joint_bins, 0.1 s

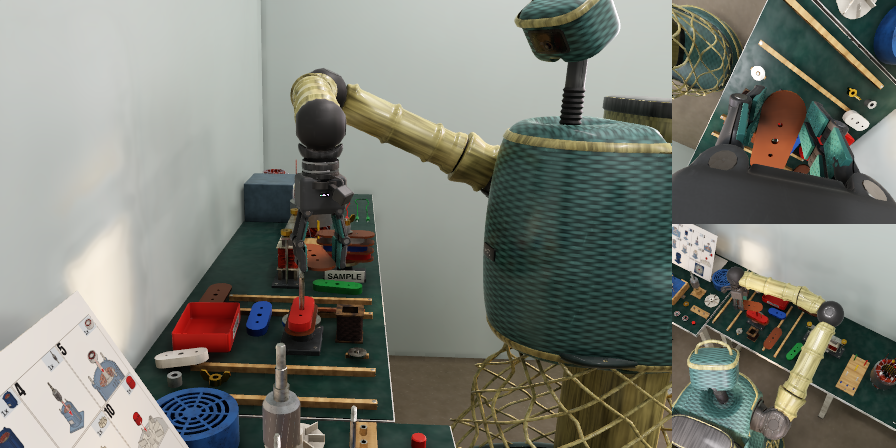R joints 114 11 84 101 113 84 -11, 591 195 204, 0 1 -100, 99 17 0, 55. Torso joints 469. Base. Camera 676 1158 534, -11 -96 -27, -99 11 2

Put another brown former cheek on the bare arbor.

128 131 124 127 127 126 140 109 128 128 128 128
